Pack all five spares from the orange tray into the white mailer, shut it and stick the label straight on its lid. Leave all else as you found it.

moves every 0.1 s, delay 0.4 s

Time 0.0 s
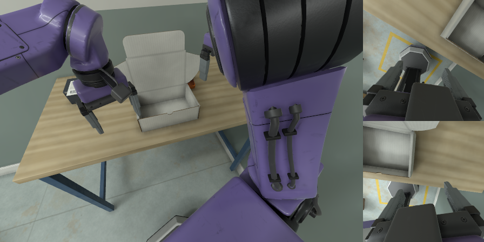C548 R529569368500600500580500559094e518507286 L458573317500600500580500560094e414527246 E463549

hold
R500498500 L500498500
R500493500e500493500 L500493500e500493500
R500485500e500484500 L500485500e500485500
R500476499e500477500 L500476500e500477500
R500470499e501474499 L500470499e501473499
R500469499e501474499 L500469499e502472499
R500472500e501474500 L500472500e501473500
R500473500e501474500 L500473500e501474500
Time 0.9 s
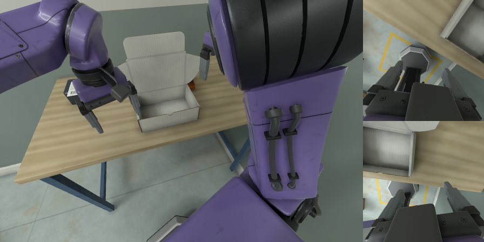C548 R529569369500600500580500559094e518505285 L458573317500600500580500560094e414525246 E463549

R500474501e500474500 L500474500e500475500
R500475500e500475500 L500475500e500475500
R500475500e500475500 L500475500e500475500
R500475500e500475500 L500476500e500475500
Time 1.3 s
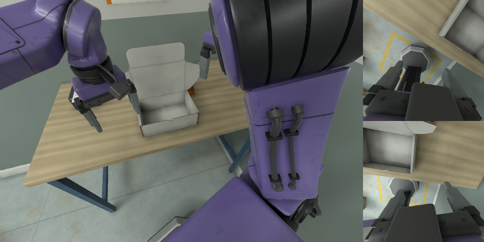C548 R529567368500600500580500559094e518506285 L458572317500600500580500560094e415526246 E463549

R500475500e500475500 L500476500e500475500
R500476500e499475500 L500476500e499476500
R500480500e498475500 L500479500e498477501
R500486500e498480501 L500486500e497482501
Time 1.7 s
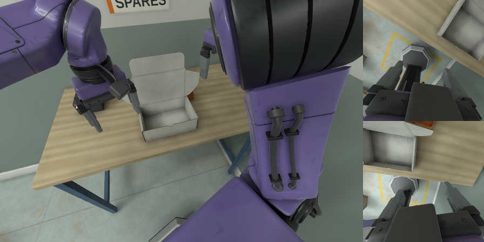C548 R529567368500600500580500559094e518505285 L458572317500600500580500560094e415525246 E463549

hold
hold
hold
L500499500
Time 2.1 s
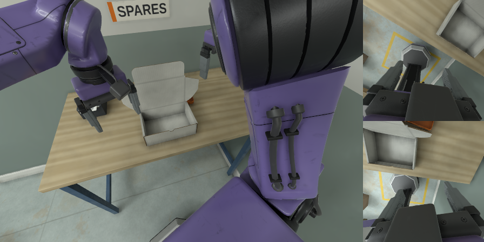C548 R529568369500600500580500559094e518506285 L458572317500600500580500560094e414526246 E463549

hold
hold
L500507505501502501460
L499517513503503502460
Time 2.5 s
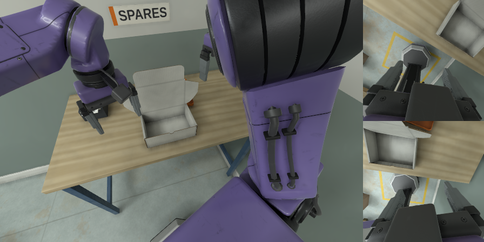C548 R529569369500600500580500559094e518507286 L458574317500600500580500560094e414527246 E463549

L498530523505506503460
L497540531507508503476
L497549537509509504500
L497553540510510504500
L497555542511511505500
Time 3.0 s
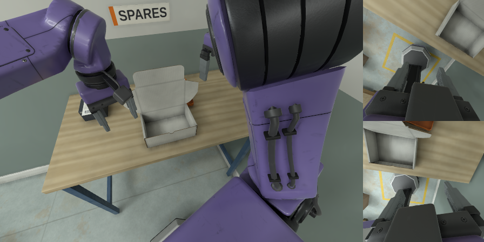C548 R529569369500600500580500559094e518507286 L458576319499600501581500558054e414528248 E463549

L498555542511511505500
L498555542511511505500
L498554542511511505500
L497549538510511505500
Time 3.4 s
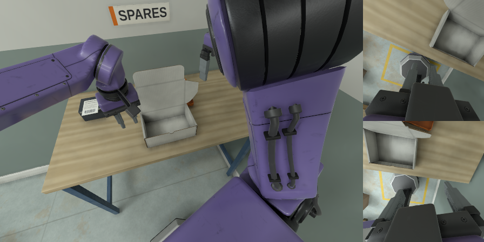C548 R529569369500600500580500559094e518507286 L457592331495599511587499550030e415536254 E463549

L497543532509510504500
L498536525507506503500
L498533519
L498531515
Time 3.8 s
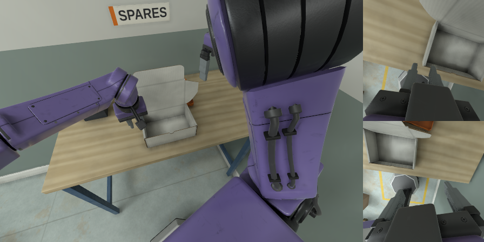C548 R529569369500600500580500559094e518507286 L456611346492597524593499538030e418547262 E463549

L497530513
L497527510
L497522508
L498514504
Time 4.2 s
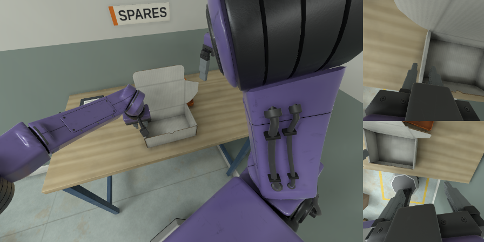C548 R529569369500600500580500559094e518507286 L455626356490594532596500529030e422558267 E463549

L499506502
hold
hold
L500500500500500500496
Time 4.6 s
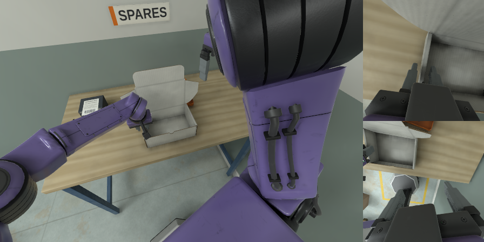C548 R529569369500600500580500559094e518507286 L454636360490594532596500530030e424564269 E463549

hold
L500500500500500500496
hold
L500500500500500500496
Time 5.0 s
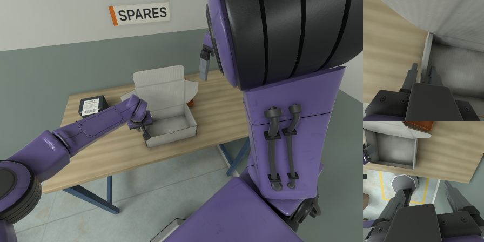C548 R529569369500600500580500559094e518507286 L454637360490594533596500530030e424564269 E463549

hold
L500500500500500500496
hold
L500500499500501500496
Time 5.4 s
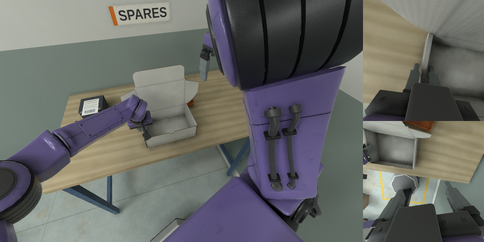C548 R529569369500600500580500559094e518507286 L454637360490594533596500530017e424564269 E463549

hold
hold
hold
L499500500
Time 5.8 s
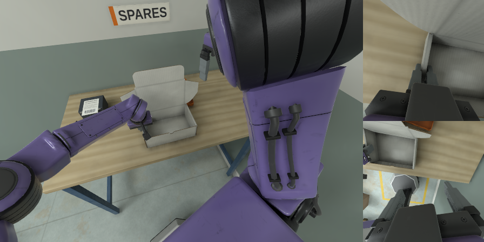C548 R529569369500600500580500559094e518507286 L454637360490594533596500529013e424564269 E463549

L492500497500499500500
L483500494
L473500491
L467500489500499500500
L463500488
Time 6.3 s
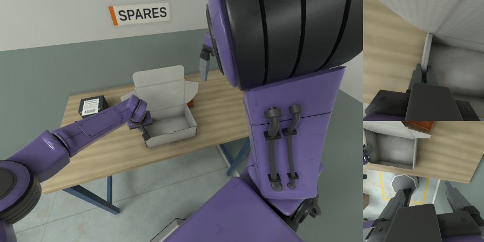C548 R529569369500600500580500559094e518507286 L454637360490594533596500529013e423564269 E463549

L462500487500498500500
L463500487
L463500487
L463500487500499500500
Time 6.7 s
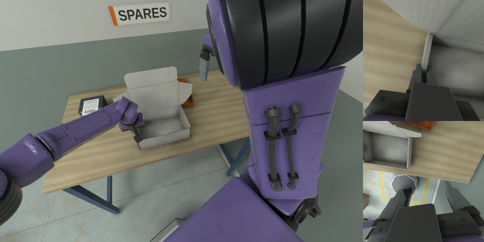C548 R529569369500600500580500559094e518507286 L445637357490594533595500530013e417563266 E463549

L462500487500498500500
L463500487
L464500488
L470500490499499500500
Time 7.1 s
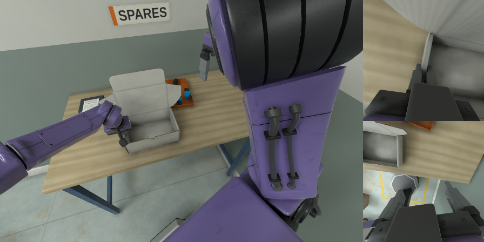C548 R529569369500600500580500559094e518507286 L432637353489594533595500531013e408561261 E463549

L476500492
L486500495
hold
hold
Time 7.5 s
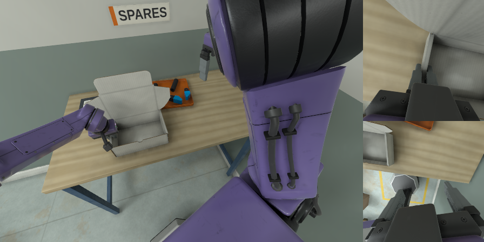C548 R529569369500600500580500559094e518507286 L418637348489594533594500533013e399560254 E463549

hold
L500500500500500500517
hold
hold
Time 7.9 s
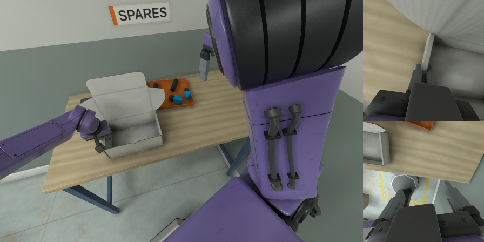C548 R529569369500600500580500559094e518507286 L414637347489594532594500533013e397560252 E463549

hold
R499501500 L500498499
R492503500 L501492497
R483505500 L502484494
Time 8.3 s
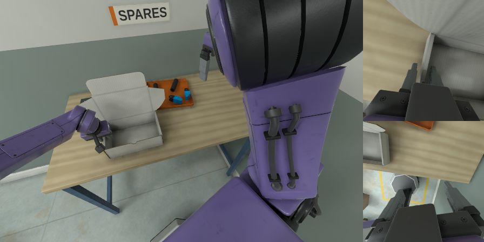C548 R529569369500600500580500559094e518507286 L414637347489594532594500533030e397560252 E463549

R470509500 L502473488
R459512501e490505500 L500466481
R450516501e497502502 L493463470
R445517501e501501505 L487464461
R442518501e504500509 L482466455
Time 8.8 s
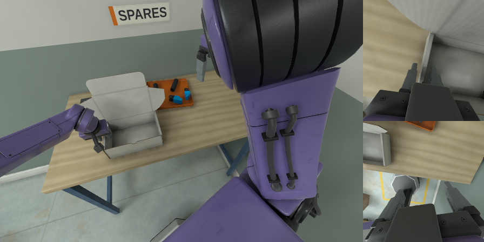C548 R525570369500600500580500559094e517507286 L415634345489594532594500533030e397559251 E463549

R442517501e504501513 L481469453
R446516501e502503515 L482472456
R453515502e500504516 L485476461
R464512502e498504512 L488482470
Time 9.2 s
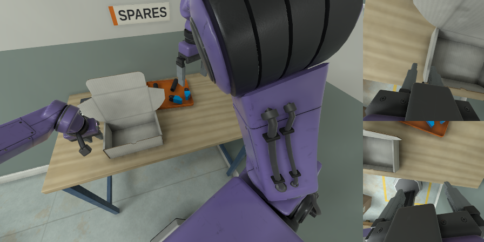C548 R506577369501600500580500559094e515508287 L411619333489594532594500533030e390549238 E463549

R475508501 L492487479
R486504500 L495493488
L498497495
hold
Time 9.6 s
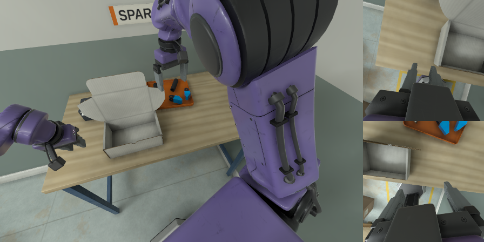C548 R490582370501600500580500559094e515509291 L406611320489594533594500533030e385545226 E463549

hold
hold
R500500500 L500499502501500500500
L500499505503500500500
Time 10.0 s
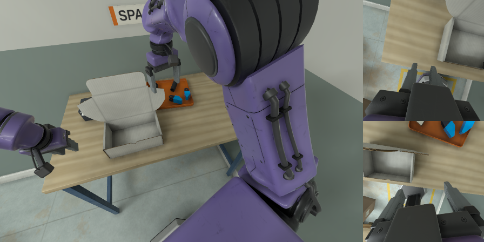C548 R485583370500600500580500559094e514510293 L404609316489594532594500533030e383544220 E463549

L499497511507500500500
L499496517510500500500
L500493523514500500500
L501490529517500500500e499503501
L504486534521501499500e498504499
L507482537524503497500e498505499
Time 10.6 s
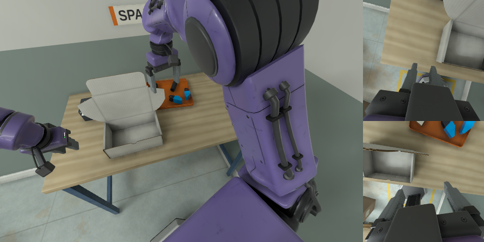C548 R485583370500600500580500559094e514510293 L404608318489592537594498533030e383544220 E463549

L512477538527505495500e496508498
L516471538530507493500e496509498
L519463535532509492500e495510495
L518451528534511491500e494509489
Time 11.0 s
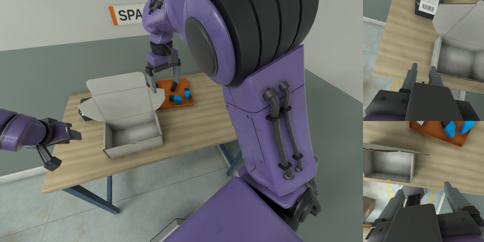C548 R485583370500600500580500559094e514510293 L405604329490583555594491532030e383546220 E463549

L517439517536513491500e493508482
L519431502536517491500e492506474
L525432487533522491500e492507470
L532440472527528493500
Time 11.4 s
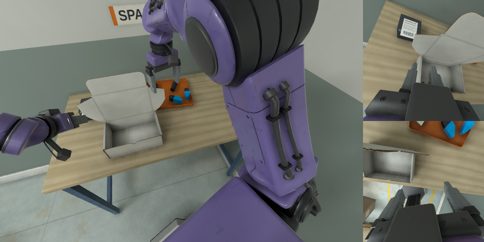C548 R485583370500600500580500559094e514510293 L410594342501559581595474517030e381549219 E463549

L538455458520532496500e494509467
L541472447512535499500e495510467
L540492438503536504500e496511467
L534512432495535509500e498510468
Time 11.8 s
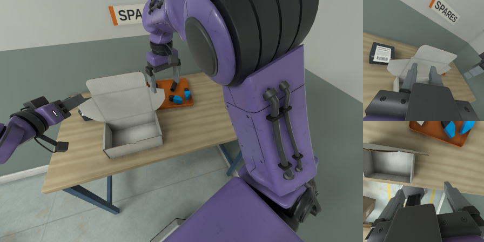C548 R485583370500600500580500559094e514510293 L416574343520525595593463490030e379550212 E463549

L524530429487532515500e499510469
L511545429481527519500e500511469
L497555431476521524500e501511471
L482561435473514527500e502511473
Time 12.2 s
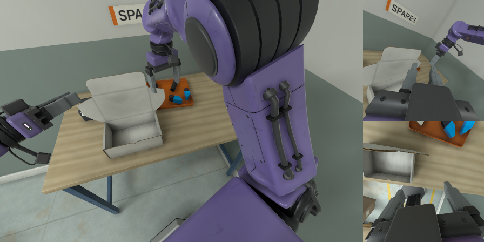C548 R485583370500600500580500559094e514510293 L431562324561509579577467445030e377554198 E463549

L468561440472508530500e503509475
L457558445473502531500e504508477
L449552451474496532500e504508479
L444544456477492531500e505507481
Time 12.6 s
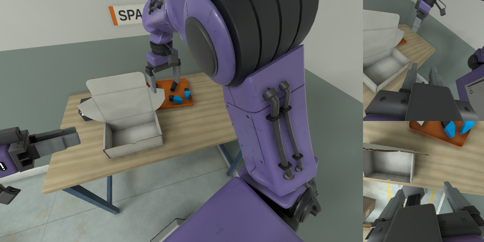C548 R485583370500600500580500559094e514510293 L435575302576534555565469430030e377557190 E463549

L442535461480489530500e505506484
L444527466483488528500e504507486
L449519471486488525500e503507489
L456513476489488521500
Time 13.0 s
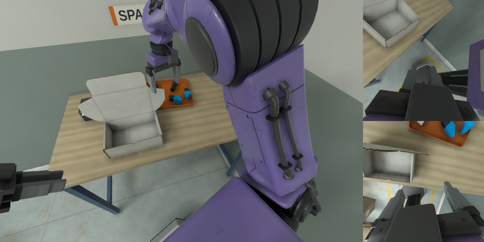C548 R485583370500600500580500559094e514510293 L420597281555577533574473439030e379561179 E463549

L464508481492490517500
L473505486494492513500
L483502491496495509500
L491501495
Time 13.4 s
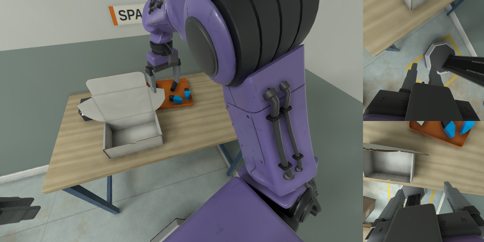C548 R485583370500600500580500559094e514510293 L403606270527594523587487453030e380563175 E463549

hold
hold
hold
hold
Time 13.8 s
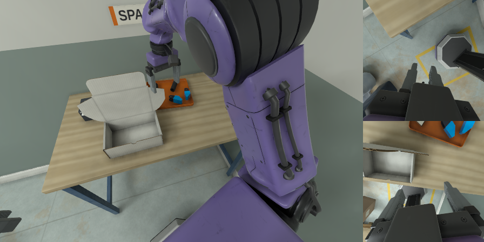C548 R485583370500600500580500559094e514510293 L392608265508598517593499463030e381564173 E463549

B506500497
B516500490
B529500482
B541499476
R499503505 L498502505 B551499470
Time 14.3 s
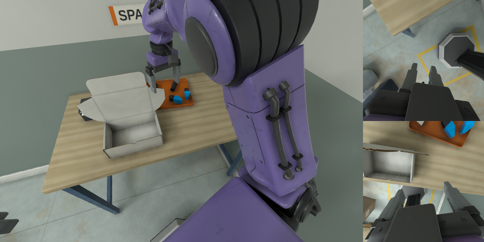C548 R485583370500600500580500559094e514510293 L391608264507598516593500463030e381564172 E463549

L499501504 B558498466
B562498463
B564498463
B564498464
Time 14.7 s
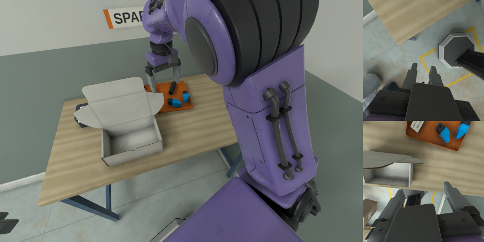C548 R485583370500600500580500559094e513510296 L391608264506598516593500463030e378564177 E463549

B561498465
B554498468
B546499473
B536499480
